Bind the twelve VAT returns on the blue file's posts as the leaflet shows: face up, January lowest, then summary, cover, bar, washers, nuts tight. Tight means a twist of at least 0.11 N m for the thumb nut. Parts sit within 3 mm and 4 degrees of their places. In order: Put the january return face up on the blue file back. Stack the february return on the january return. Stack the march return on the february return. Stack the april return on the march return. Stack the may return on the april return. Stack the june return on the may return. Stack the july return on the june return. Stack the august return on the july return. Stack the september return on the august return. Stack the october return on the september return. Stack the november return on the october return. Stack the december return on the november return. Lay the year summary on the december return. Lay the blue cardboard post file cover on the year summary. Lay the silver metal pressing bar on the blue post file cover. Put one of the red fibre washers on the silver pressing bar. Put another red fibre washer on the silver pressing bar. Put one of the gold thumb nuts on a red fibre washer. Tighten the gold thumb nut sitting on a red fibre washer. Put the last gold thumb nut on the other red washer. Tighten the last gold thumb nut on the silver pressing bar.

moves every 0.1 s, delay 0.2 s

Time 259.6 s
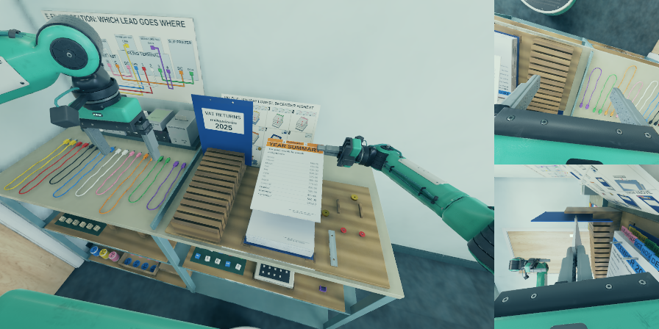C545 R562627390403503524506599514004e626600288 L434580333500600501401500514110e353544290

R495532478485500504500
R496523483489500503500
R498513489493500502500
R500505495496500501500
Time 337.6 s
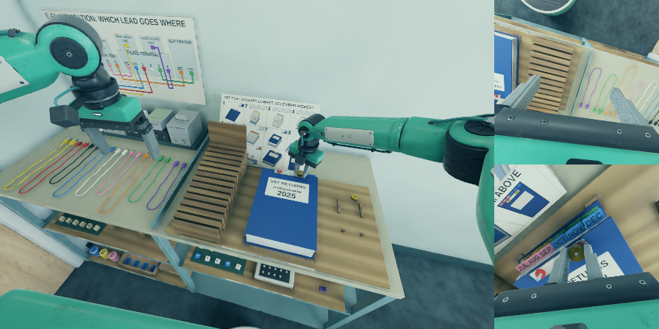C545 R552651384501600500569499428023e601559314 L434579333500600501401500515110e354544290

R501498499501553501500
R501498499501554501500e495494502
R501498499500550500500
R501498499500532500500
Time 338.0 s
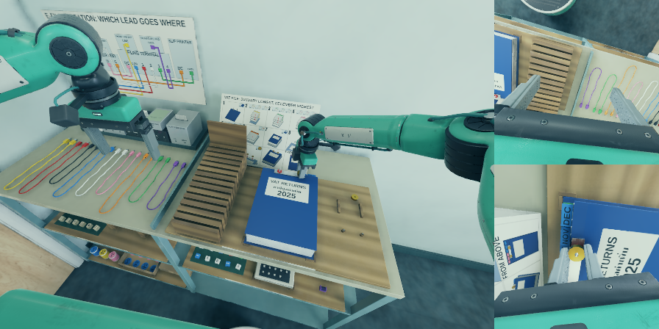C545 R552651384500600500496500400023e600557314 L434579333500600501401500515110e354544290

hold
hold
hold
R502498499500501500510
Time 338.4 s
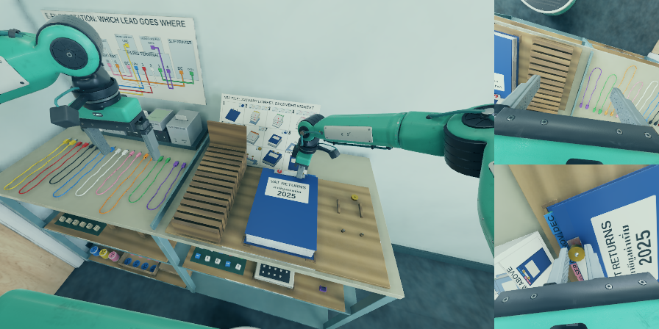C545 R552652384500600500460500409024e599555315 L434580333500600501401500515110e354544290

hold
R501499498
R500500498
R502496498
R505490497
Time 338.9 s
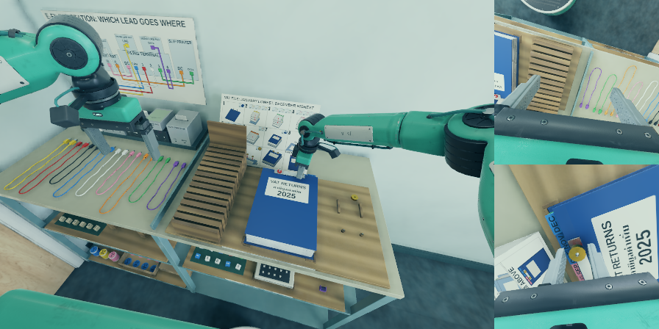C545 R552651384501600500459500409034e599555315 L434579333500600501401500515110e354544290

R516488494500500500504
R530491490
R542497487
R547504486
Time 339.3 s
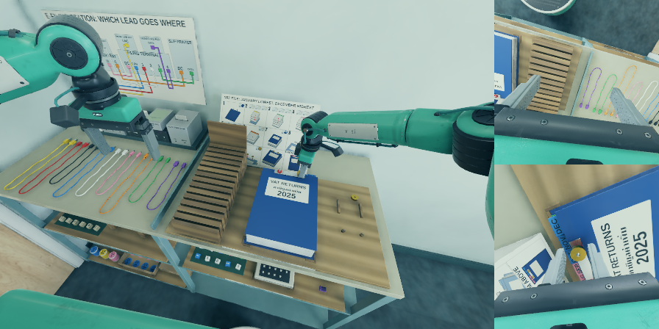C545 R555648383501600500459500409039e602553313 L434580333500600501401500514110e354544290

R548509485
R548511485
R548511485
R548510485
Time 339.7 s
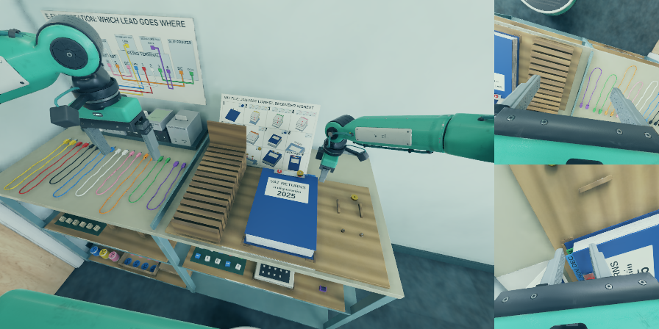C545 R574650377500600500459500409038e615552306 L434579333500600501401500515110e353544290

R546510485e522504482
R545511486e520507483
R535512489e517514485
R521513493e510517491
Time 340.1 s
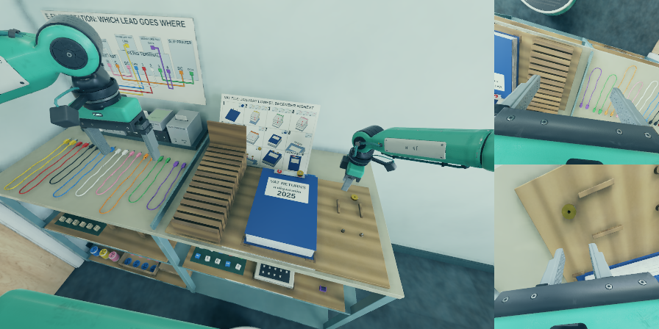C545 R594655371500600500459500409038e627554297 L434579333500600501401500514110e353544290

R509510496e504513496
R503504498e500506500
R500500499
R499499499501500500500
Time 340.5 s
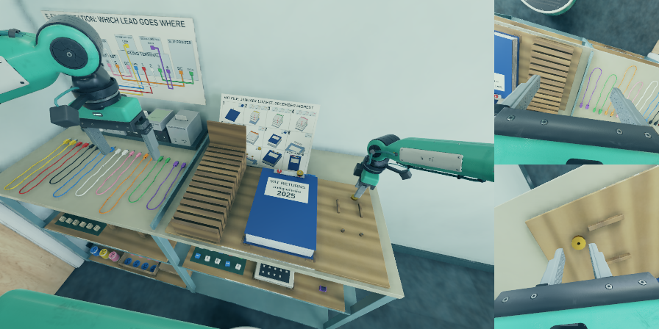C545 R605660368500600500459500409038e633559293 L434579333500600501401500515110e353544290

hold
hold
R500506498
R499514496
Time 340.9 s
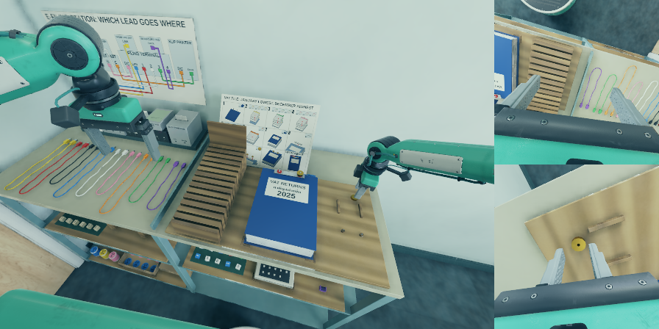C545 R605661368500600500459500409038e633559292 L434580333500600501401500515110e353544290

R499519496
R500517498
R500510499
hold
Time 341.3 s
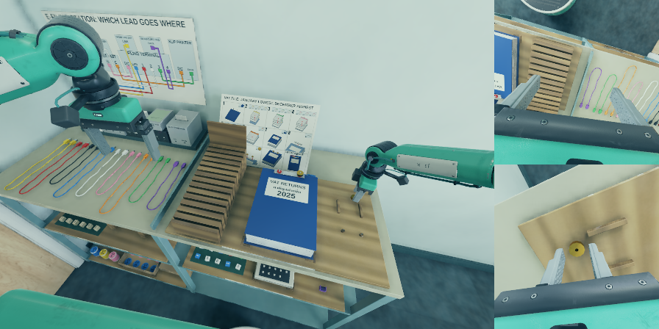C545 R605666367500600500459500409038e632562293 L434580333500600501401500514110e353544290

hold
R500498499500500500462
hold
hold
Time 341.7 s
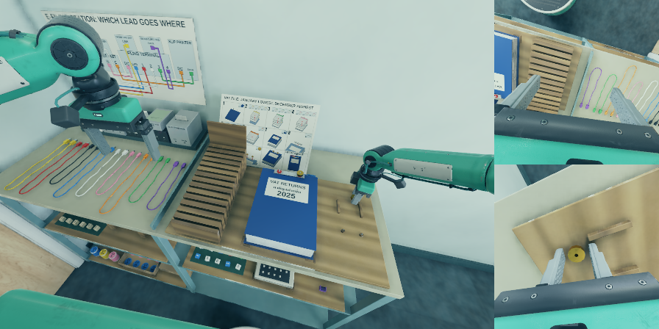C545 R604669367500600500459500409038e632564293 L434580333500600501401500515110e353544290

hold
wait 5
R499499499
hold
hold
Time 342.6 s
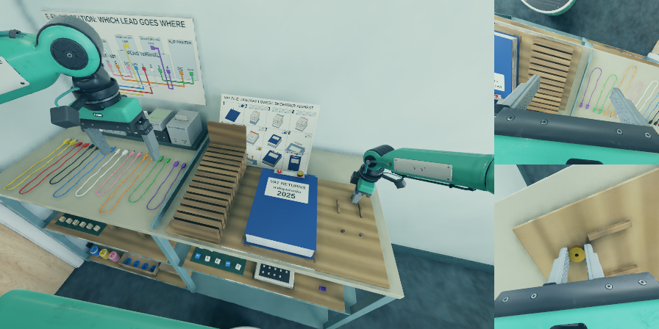C545 R604669367500600500459500409025e632564293 L434580333500600501401500515110e353544290

hold
R498492500
R494483500
R487471502500498500500
R480463504500496500500
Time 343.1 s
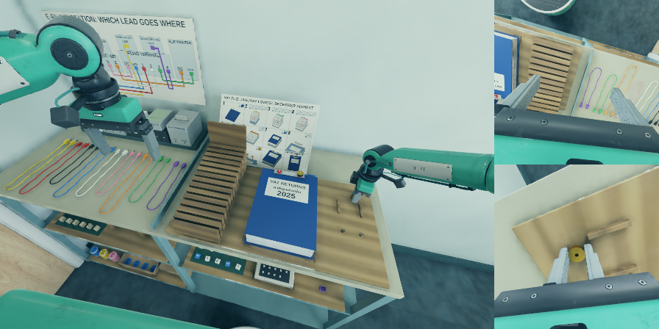C545 R604668367500600500459500409025e632563293 L434580333500600501401500515110e353544290

R472465505500491500500
R466473507500486500500
R464482508500483500500e481493517
R465489507500482500500e479495518
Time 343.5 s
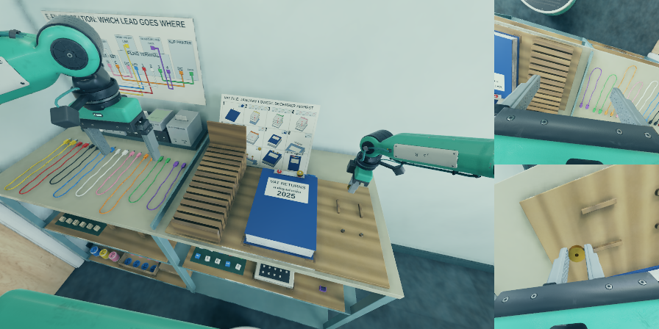C545 R595654369500600500466500406025e631556295 L434580333500600501401500515110e353544290

R465492507500482500500
R465492507500483500500
R466492507500483500500
R466492507500482500500
